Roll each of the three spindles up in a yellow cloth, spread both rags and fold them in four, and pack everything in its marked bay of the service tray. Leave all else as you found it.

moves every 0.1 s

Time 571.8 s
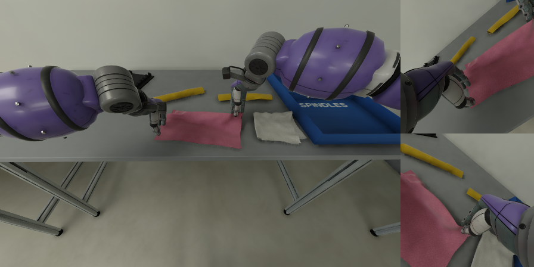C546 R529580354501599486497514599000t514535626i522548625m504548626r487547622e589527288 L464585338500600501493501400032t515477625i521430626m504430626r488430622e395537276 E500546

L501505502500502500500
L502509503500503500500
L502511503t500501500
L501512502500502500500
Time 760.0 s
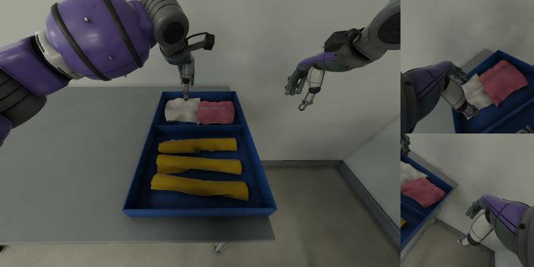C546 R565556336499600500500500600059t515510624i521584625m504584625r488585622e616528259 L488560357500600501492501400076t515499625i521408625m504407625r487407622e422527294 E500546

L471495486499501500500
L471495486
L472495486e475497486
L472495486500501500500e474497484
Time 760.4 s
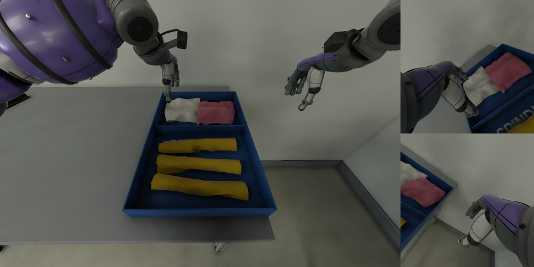C546 R565556337499600500500500600059t515510624i521584625m504584625r488585622e616528259 L475558350500600501491501400076t515499625i521408625m504407625r487407622e410528289 E500546

L471495486e475496483
L472496486499501500500
L477495489
L484498492
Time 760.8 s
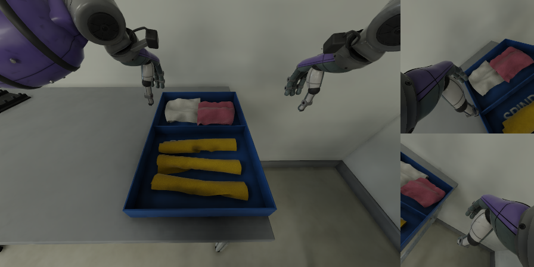C546 R565556337500600500500500600059t515510624i521584625m504584625r488585622e616528259 L464556345501600500490500401076t515499625i521408625m504407625r487407622e400527281 E500546

L491498496
hold
hold
hold
R499498497t500495500i500505500m500505500r500505500 L496499496t500502500i500498500m500498500r500498500
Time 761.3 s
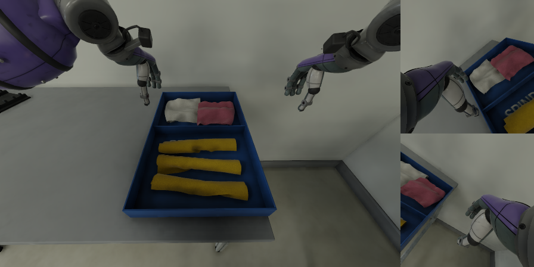C546 R565556337500600500500500600059t515510624i521584625m504584625r488585622e616528259 L463556344500600500490500401076t515499625i521408625m504407625r487407622e398527280 E500546

R498497493t500490500i500510500m500510500r500510500 L490497491
R497495489 L484495484t500501500
R497493487500499499500t500494500 L481494480500499500500
R497493486 L479493479
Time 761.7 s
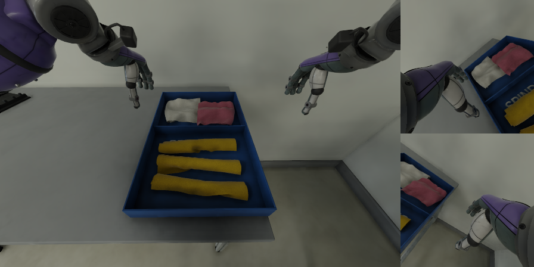C546 R564554333500600500499500600078t515500624i521594625m504594625r488595622e616527257 L457554338500600500490500400080t515501625i521406625m504406625r487406622e393527274 E500546

R497493486500499500500 L479493480
R496493486 L479493480499499500500
R496493487500499500500 L479493479
R496493486 L479493479500499501500
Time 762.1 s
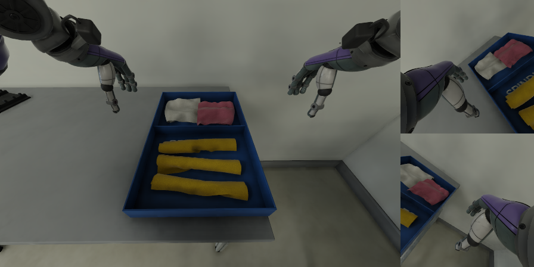C546 R563552327500600500498500600079t515499624i521594625m504594625r488595622e618526255 L449551331501600500491500400080t515501625i521406625m504406625r487406622e385527265 E500546

R497493486500499500500 L480493480
R497494489 L483494483500499500500
R498496492499499500500 L488496488
L493498494
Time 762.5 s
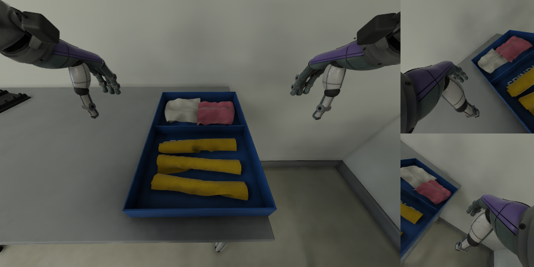C546 R561549322500600500497500600079t515499624i521594625m504594625r488595622e618526253 L441549323500600501493501400080t515501625i521406625m504406625r487406622e381527257 E500546

hold
hold
R500500500
hold
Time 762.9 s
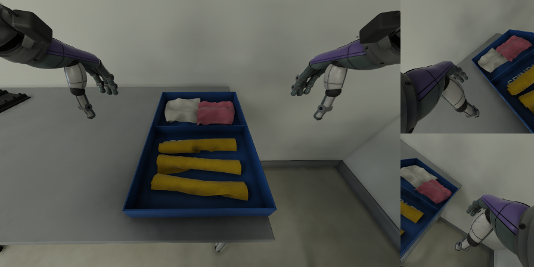C546 R561549322500600500497500600079t515499624i521594625m504594625r488595622e618526253 L440548322500600500493501400080t515501625i521406625m504406625r487406622e380527256 E500546

hold
hold
hold
hold
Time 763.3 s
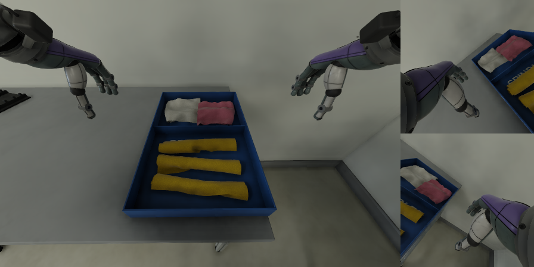C546 R561549321500600500497500600079t515499624i521594625m504594625r488595622e618526253 L440549322500600500493500400080t515501625i521406625m504406625r487406622e380527256 E500546

hold
hold
hold
hold
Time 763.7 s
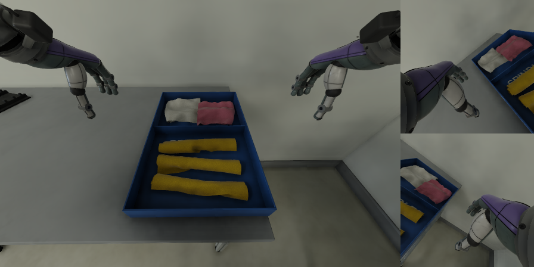C546 R561549321500600500497500600079t515499624i521594625m504594625r488595622e618526253 L440549322500600500493500400080t515501625i521406625m504406625r487406622e380527256 E500546

done
